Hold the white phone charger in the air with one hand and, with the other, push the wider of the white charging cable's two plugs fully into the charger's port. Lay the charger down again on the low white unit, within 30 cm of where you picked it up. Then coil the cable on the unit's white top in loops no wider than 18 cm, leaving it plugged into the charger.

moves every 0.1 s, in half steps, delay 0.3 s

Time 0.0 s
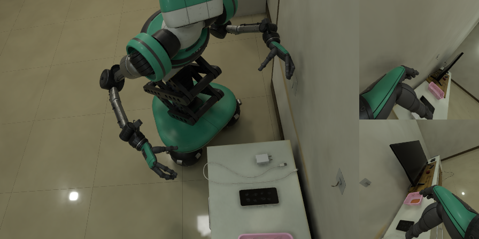C555 R444771381590544494496495400096t515488623i521606624m504606625r487607622l472604602e372760487 L553757467453534418415509552096t515512623i521394624m504394625r487393622l472396602e503781575

hold
Rm500498500
Ri498500500m500481499r500489501l500498501
Ri496500500m500456485r500458494l502476507
Ri495500500m502444462r502436467l506446496
Rm502457456r503448447l507438468
Ri498500500m502481468r502476454l504461454
Rm501495486r501496475l502487462
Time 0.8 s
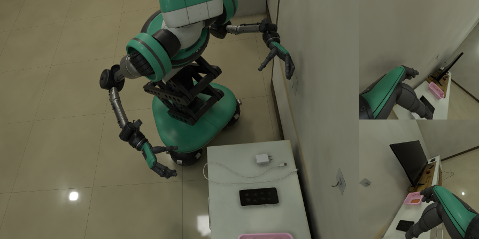C555 R444771381590544494496495400087t515488623i518605624m504574618r487579621l473591608e372760487 L553757467453534418415509552096t515512623i521394624m504394625r487393622l472396602e503781575

Rm500499494r500500493l500501483
Ri499499500m500500495r500500497l501500495 Lr500501500
R514508503498500504500t500505501i499496501l501500498 L498506500502504498500t500499500r500504500l500503502
R535522508497498512500i500496501r500500499 L494518501505508493500t500488503i500506502m500503501r500506500l500504502
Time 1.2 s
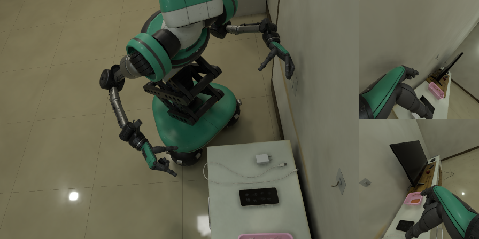C555 R444771381590544494496495400072t515488623i516605624m506543579r490540569l478539563e372760487 L553757467453534418415509552096t515512623i521394624m504394625r487393622l472396602e503781575

R560536514498498518500t500510501i500491501l500500499 L488528499509512487500t500498501i500502501m500503500r500502500l500501501
R574546516496496523500t500512500i500487499 L484536500512516483500t500495501i500507501m500508500r500505500l500503502
R580550518495496525500t500512497i500487495 L484542500514520482500t500493500i500510500m500511500r500510500l500506503
R582552519495496527500t500512490i500488488 L484544500514520482500t500489500m500511500r500512500l501508504
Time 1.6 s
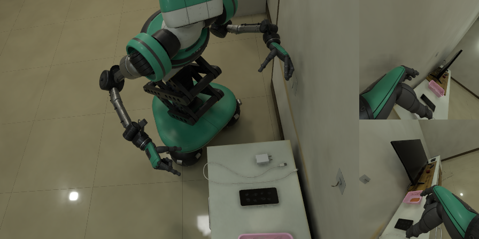C555 R448774382587549494497494400065t515492624i515601625m506544574r490540567l479539560e371760486 L552760467451537421418510556095t515507625i521397625m504395626r488398622l472399604e504781576

R582552519495498529500t500513483i501488484 L484542498514520482500t500490500m500511500r500512500l501510504
R582554517495498529500i501490488e562552481 L482542498514520482500t500492500i500506499m500504500r500505500l500505502
R582554517495496529500t501510491i502490494e556544474 L482542498514520482500t500497500i500503500m500505500r500504500l500504501
R582554517495496529500t501511496i501491498e547536465 L482542498514518480500t500497500i500504500m500504500l500503501
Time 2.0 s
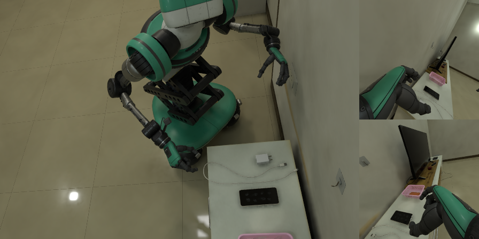C555 R465785386577563495501491400040t516509619i515583617m506544574r490540566l479539560e378768482 L549769467447551432428514567075t515498625i521408626m504407626r488408622l472406607e508779579

R582554517495496527500t502510499i501494500e551534465 L484542500514518480500t500496500m500502500l500502500
R584552519495496525500t500503500i500496500e548530459 L482542500514520482500t501483499i500509500m500504499
R582554519496498523500t500499500i500498500e552528462 L482544498514520482500t500500499i500501500m500501500
R582554517496498521500t500499500e552524458 L482544498514520482500t500489499i500507500m500505500
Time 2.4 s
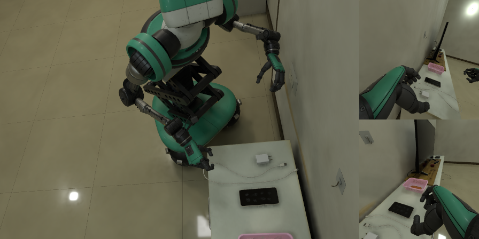C555 R480796389565576495505489401023t516520607i517572608m506544574r490540566l479539560e390778478 L545777467446563444438516577065t515493625i521412626m504413626r488413622l473411609e514777581

R582556517498498516500t500502500e552520458 L482542498514520482500t499509500i500497500m500499500
R582556519499498510500t500501499i501497499r500500499e548516457 L482542500514518480500
R581556520499498508500t500505498i501494497m500500497r500500498l500501498e553514466 L482542498514518480500
R581556520499498506500t500501499i500499499m501500500r500501500l501500500e555510464 L480542498514520482500
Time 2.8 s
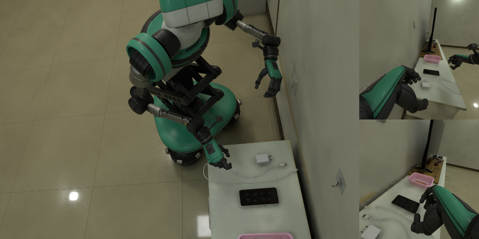C555 R500809393551586493510487401017t517523607i517568608m506544574r490540566l479539560e401784469 L541788467448576461454514588051t515484624i521418626m504417625r488414622l473412609e519776582

R582556519499500506500t500501501i499502501m500500501e558506458 L480542498514520482500
R582558519499500506500m500500502r500500501l500500501e557502446 L480544498512520483500
R581556520499498506500t500500501e563500449 L480544498512518483500
R581556520499498506500e569494450 L480544498514518480500
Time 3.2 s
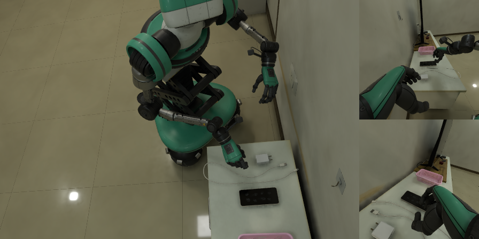C555 R517821397546589493511486402012t517527605i518565606m507543573r490540565l479539559e412787461 L537798468455586476469510594062t515491625i521415626m504414625r488414622l473412609e524775581

R582554519501498506500e577488448 L482542498514520480500
R580554518501498506500e582482453 L482540498514520482500
R568550515499500506500e578484476 L484538500512516485500
R556538514498500504500 L486528499509512489500
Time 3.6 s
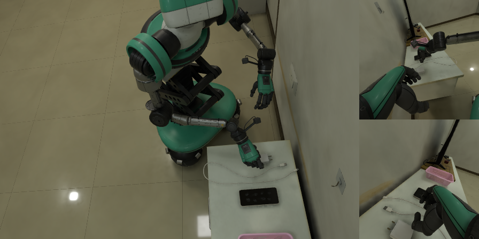C555 R534834401541591492513486402014t517526607i517567608m506543574r490540566l478539560e425787451 L533807468464593491483503598062t515492625i521415626m504414625r488414622l473412609e528775578

R535522510 L490516501505508493500
R515508504 L496506500
R500502502500500502500
hold
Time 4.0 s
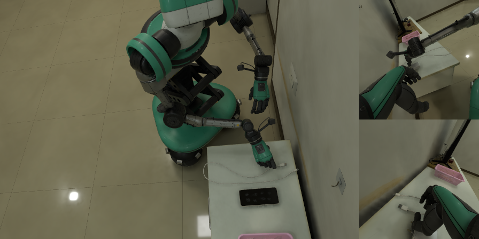C555 R547843404538592492513486402014t517527607i517567608m506543574r490540566l478539560e441784445 L531815468473596502494496600062t515492625i521415626m504414625r488414622l473412609e531776574

R500498500
hold
R514508497500498500500
R536522494500496500500
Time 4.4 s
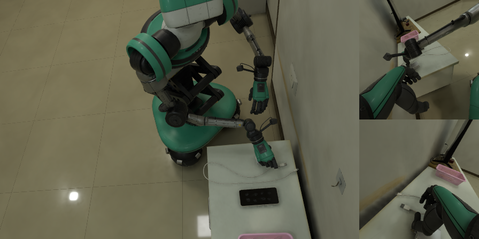C555 R548844404537593492514486402014t517527607i517567608m506543574r490540566l478539560e444783446 L530815468474596502495496600062t515492625i521415626m504414625r488414622l473412609e531776574

R544534493500496500500
R534538496500496500500
R518528498
hold
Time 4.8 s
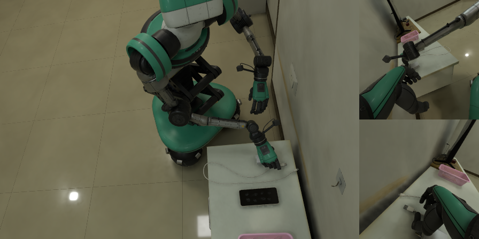C555 R551846404537593492515486402014t517527607i517567608m506543574r490540566l478539560e448782446 L530815468474596502495496600062t515492625i521415626m504414625r488414622l473412609e531776574

hold
hold
hold
R500502500
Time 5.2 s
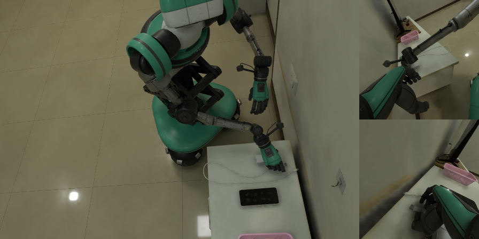C555 R556851403537593493517486402014t517527607i517567608m506543574r490540566l478539560e456779446 L530815468474596502495496600062t515492625i521415626m504414625r488414622l473412609e531776574

R500504500
R500508502e503494490
R500508502e505492487
R500508498e505494489
R500510500e506496497
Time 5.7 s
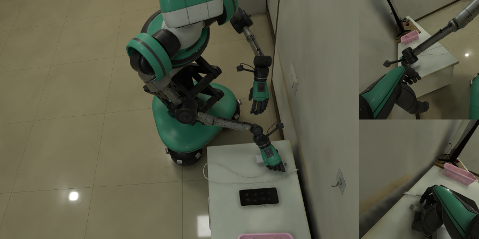C555 R556852403537593493517486402014t517527607i517567608m506543574r490540566l478539560e456779446 L530815468474596502495496600062t515492625i521415626m504414625r488414622l473412609e531776574

R500510500e506496499
R500498500e498500500
hold
hold
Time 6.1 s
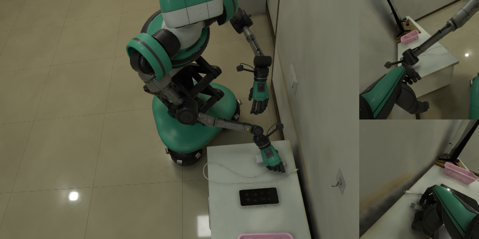C555 R556854403538592493517486402014t517527606i517567608m506543574r490540566l478539560e457778444 L530815468474596502495496600062t515492625i521415626m504414625r488414622l473412609e531777574

hold
R498500500
hold
Rt500503500i500497500
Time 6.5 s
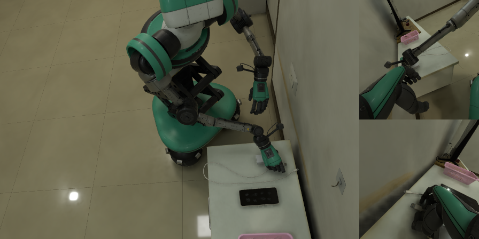C555 R556854403537593493517486402014t517527607i517567608m506543574r490540566l478539560e457778444 L530815468474596502495496600062t515492625i521415626m504414625r488414622l473412609e531777574

Rt501505500i501495500
Ri501495500
Rt500503500i501495500
Ri501495500
Rt499501500i500495500
Rt500502500i500495500
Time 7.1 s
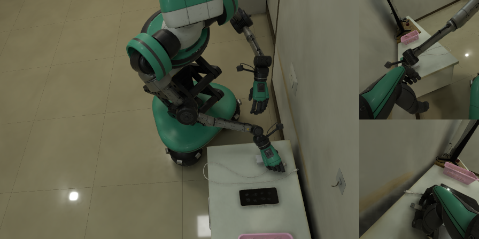C555 R556854403537593493517486402008t518531607i518563608m506543574r490540566l478539560e457778444 L530815468474596502495496600062t515492625i521415626m504414625r488414622l473412609e531777574

Rt500503500i500495500
Rt500500499i500498499
Rt501503498i501496497m500500498r500500498l501500499
R500502500t501505496i501494495m500500497r500500497l501500497
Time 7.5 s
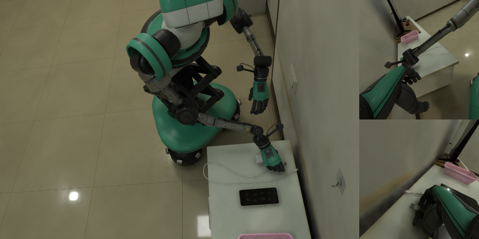C555 R556854403537593493517486402004t517532607i518559608m506543574r490540566l478539560e457778444 L530815468474596502495496600062t515492625i521415626m504414625r488414622l473412609e531777574

Rt501506497m500500497
R500502500m500500497r500500497
R500504500m500500497r500500497l501500498
Rm500500497l501500498
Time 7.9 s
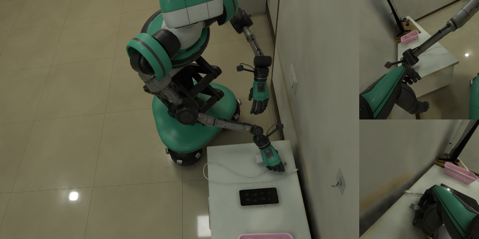C555 R556854403537593493517486402004t518532607i518558608m506543573r490540565l479539559e457778444 L530815468474596502495496600062t515492625i521415626m504414625r488414622l473412609e531777574

Rm500500497r500500497l500500498
Rm500500497l500500498
hold
Rt499505497m500500497r500501497l500501498 L500500500
hold
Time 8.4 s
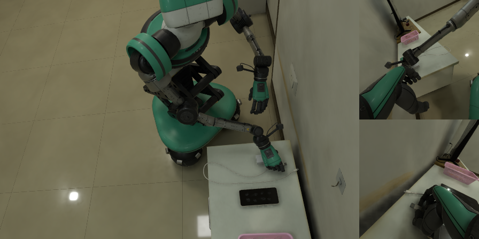C555 R556854403537592493517486402003t518533606i518559608m506544568r490540560l479539555e457778444 L530815468474596502495496600062t515492625i521415626m504414625r488414622l473412609e531777574

hold
R494474501m500501498r500501499l500501498
R484444498502498498500
R467422489503492492500
R446420480505484487500r499501499 L500500496
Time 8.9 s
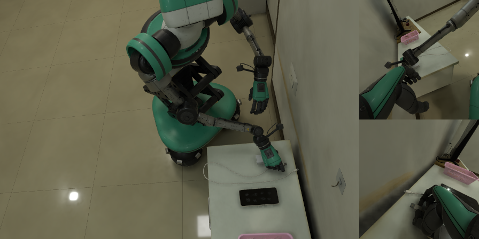C555 R556854403537592493517486402003t518533606i518559608m506544564r490541557l479540553e457778444 L530815468474596502495496600062t515492625i521415626m504414625r488414622l473412609e531777574

R431424473506478483500e376502445 L501504476
R424428468508474481500 L505510451
R420432468510472479500 L507514429
R420434466510470479500 L507518415
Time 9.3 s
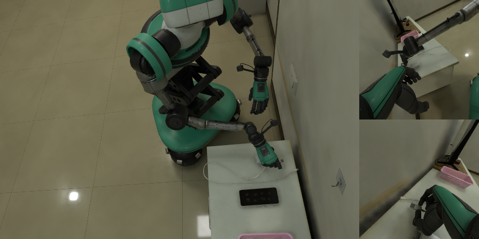C555 R550840401542591497521487403004t518533607i518559608m506545563r490541557l478541551e441782440 L530815468474596502495496600062t515492625i521415626m504414625r488414622l473412609e531777574

R422434466510470477500 L508520409
R424434466510472479500 L508522409
R435446473508476481500 L507528411
R452458479506482485500 L507534413
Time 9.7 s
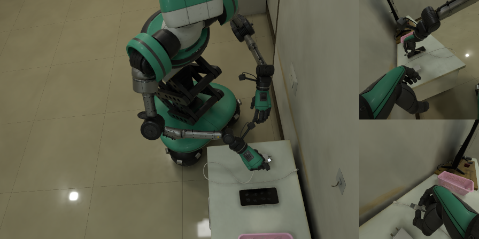C555 R534826395553584511537488408004t518533607i518559608m506545563r490542556l478541551e416776427 L532818454474596503495496600062t515492625i521415626m504414625r488414622l473412609e532781560

R473476489505490491500 L507542417
R489490495 L508546419e504492425
L506548421e524478427
L508544425e527472429
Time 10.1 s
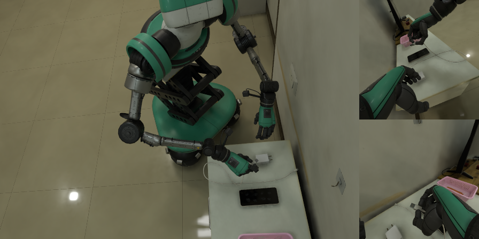C555 R522815390560576523550487414004t518533607i518559608m506545563r490542556l478541551e399762417 L533823438473596503495495600062t515492625i521415626m504414625r488414622l473412609e532783541

L509536437e511476436
L505528453
R500498500 L503514474
L501504492
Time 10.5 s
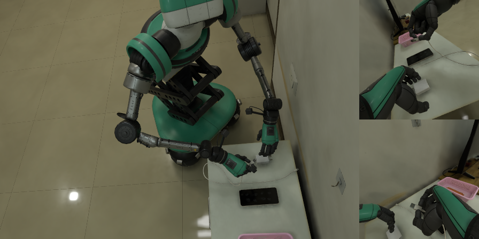C555 R520813389562574526552487415004t518533607i518559608m506545563r490542556l478541551e397760416 L534834419474596503495495600062t515492625i521415626m504414625r488414622l473412609e535779525

hold
L500500502
L500502500i500499500r500501500
L502518500498498500500i500501500m500501500
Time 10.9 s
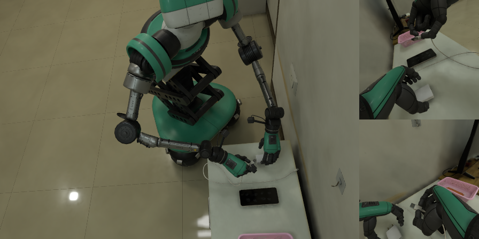C555 R520813389562574526552487415004t518533607i518559608m506545563r490542556l478541551e397760416 L535837413474596503495496600062t515492625i521415626m504414625r488414622l473412609e535777518

L504534498498496500500t500498500m500503500r500503500l500502500
L502538500t500496500i500501500m500501500
L502532500t501485499i500506500m500503500l500502500
L500518500t500498500i500501500m500501500
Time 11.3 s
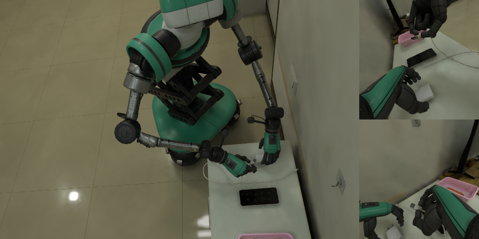C555 R520813389562574526552487415004t518533607i518559608m506545563r490542556l478541551e397760416 L535838413474597502495496600062t515492625i521414626m504414625r488414622l473412609e535777518

L500506500t501489499i500507500m500504500
Lt500507500i500499500m500499500
Lm500499500
hold
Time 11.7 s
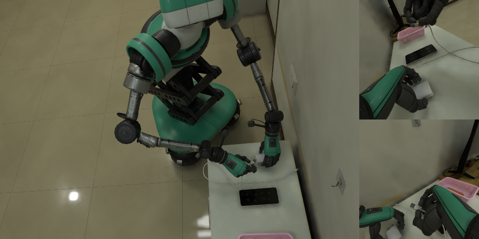C555 R520813389562574526552487415004t518533607i518559608m506545563r490542556l478541551e397760416 L535846412474596501493497600049t515483624i521419626m504417625r488417622l473415609e533777516

L500502500
L500504500
L500506500
L500508500
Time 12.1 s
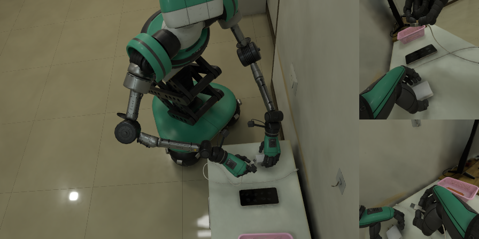C555 R520813389562574526552487415004t518533607i518559608m506545563r490542556l478541551e397760416 L535846412474596501493497600055t515488624i521418626m504417625r488417622l473415609e533777516

L500510500
L500510500
L498508500
L498508500
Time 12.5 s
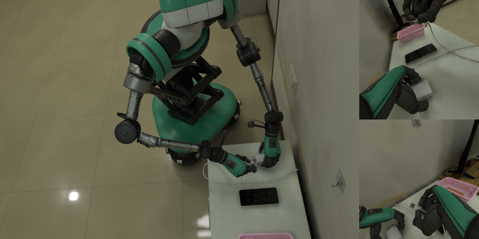C555 R520813389562574526552487415004t518533607i518559608m506545563r490542556l478541551e397760416 L535847412474597501493497600057t515489624i521418626m504417625r488417622l473415609e533777515

L500508500
L500500500
hold
Lr499499500
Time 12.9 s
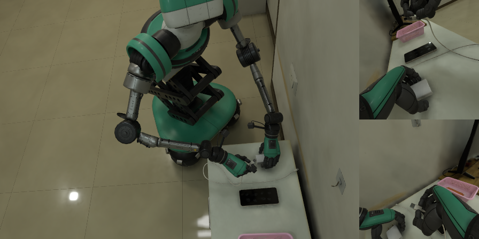C555 R520813389562574526552487415004t518533607i518559608m506545563r490542556l478541551e397760416 L535849412474597501493497600057t515489624i521418626m504417625r488417621l473415609e532777515

hold
hold
Lr500499501
Lt500499500r500500501l500501500
Lt500494500i500504500m500505500r500505500l500506500
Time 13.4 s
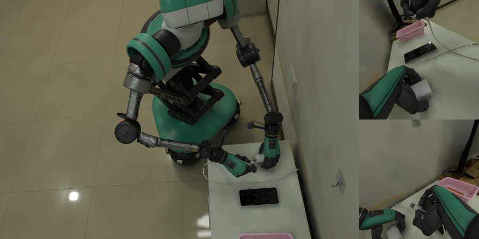C555 R520813389562574526552487415004t518533607i518559608m506545563r490542556l478541551e397760416 L535849412474597501493497600057t515489624i521418626m504417625r487417622l473415609e532777515

hold
L500500502500500500500i500505500m500505500r500505500l500505500
Lt500496500i500505500m500505500r500505500l500505500
Lt500496500i500506500m500505500r500505500l500506500
Rt498505497r500501500 Li500506500m500505500r500505500l500505500
Lt500496500i500506500m500505500r500505500l500505500
